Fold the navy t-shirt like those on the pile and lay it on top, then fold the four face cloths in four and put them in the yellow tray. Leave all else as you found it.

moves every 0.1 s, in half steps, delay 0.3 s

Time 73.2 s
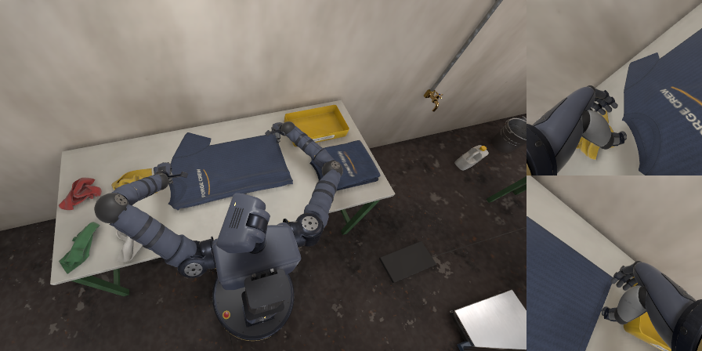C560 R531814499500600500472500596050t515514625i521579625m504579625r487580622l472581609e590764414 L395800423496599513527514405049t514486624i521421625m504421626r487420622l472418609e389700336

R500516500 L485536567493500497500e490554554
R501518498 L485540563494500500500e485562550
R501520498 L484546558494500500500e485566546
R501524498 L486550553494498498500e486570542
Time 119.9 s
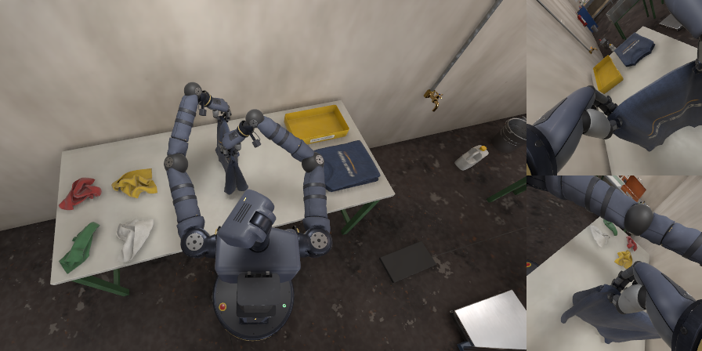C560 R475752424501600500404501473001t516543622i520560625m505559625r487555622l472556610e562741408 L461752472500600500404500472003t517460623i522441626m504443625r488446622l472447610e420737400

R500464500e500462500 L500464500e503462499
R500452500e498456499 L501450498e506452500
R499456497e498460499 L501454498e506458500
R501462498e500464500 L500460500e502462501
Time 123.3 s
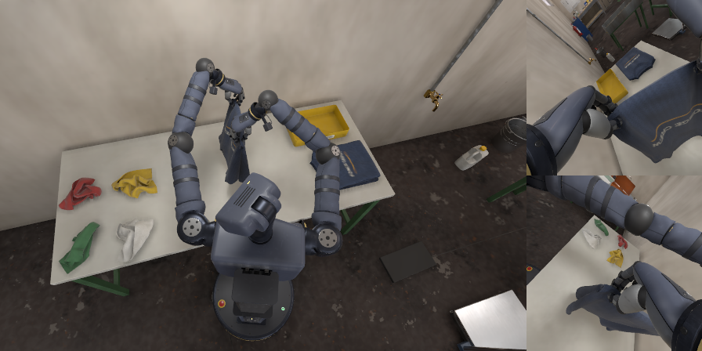C560 R488727426501600500401501484001t516543622i520560625m505559625r487555622l472556610e571715402 L479727476500600500401500483003t517460623i522441626m504443625r488446622l472447610e429712408

R503500499 B500500433
L503500499 B500500429
B500500426
B500500423
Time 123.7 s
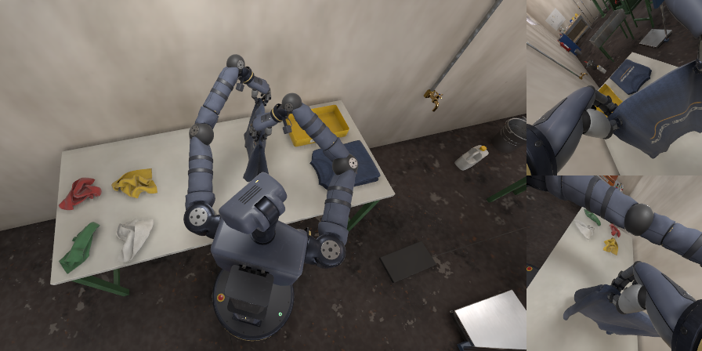C560 R509727427501600500400501501001t515544622i520560625m505559625r487555622l472556610e586715389 L510727478500600500400500502003t518460623i522441626m504443625r488447622l472447610e448712419

B500500420
B500500418
B500500417
B500500418
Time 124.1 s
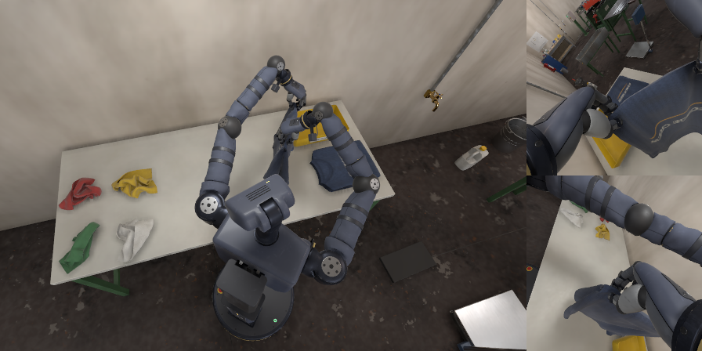C560 R537727423501600500403501524001t515544622i520560625m505559625r487555622l472556610e602715369 L549727472500600500403500524002t519460623i522441626m504443625r488447622l472447610e474712429

B500500418
R499498497i500481493 B500500420
Rm500491496 B500500422
Lm500509496 B500500425
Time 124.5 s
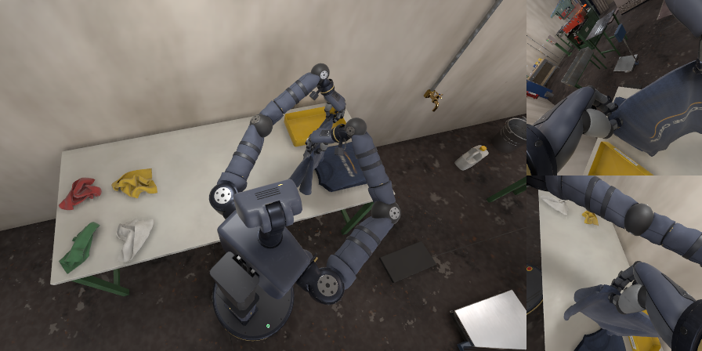C560 R564727411500600499412501548001t514544622i520560625m505559625r487555622l472556610e614715343 L589727456500600500412500548002t519459623i522441626m504443625r488448622l472447610e505712433

Rt505528485i500481492 B500500428
B500500433
B500500438
B500500444
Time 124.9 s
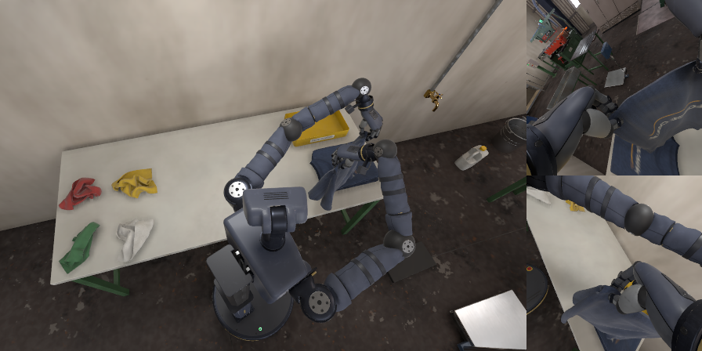C560 R587727394500600499426501567001t514543622i520560625m505559625r487555622l472556610e620715315 L621727432500600500426500567002t520459623i522441626m504444625r488448622l472447610e535712429

R497498501l501499500 L497498501 B500500450
B500500456
B500500462
R497500501 L497498501t499470484i498522491 B500500470
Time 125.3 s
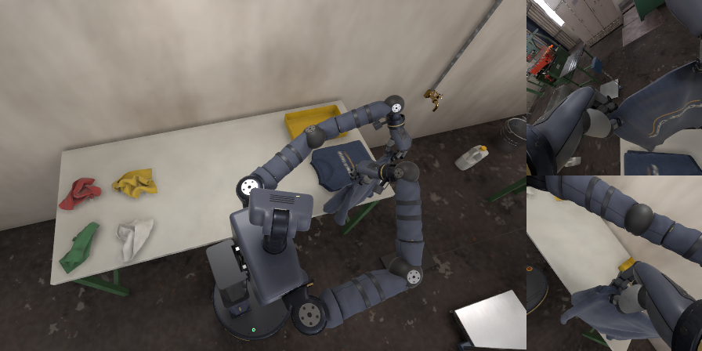C560 R601727377500600499439501580001t514543622i520559625m505559625r487556623l472556610e619715293 L642727408500600500440500580001t521459623i522441626m503444625r488448621l472447610e558712421

L497498503 B500500478
B500500485
R497498503 L497500503t496468484m501509496r500501500l500501500
B502500499
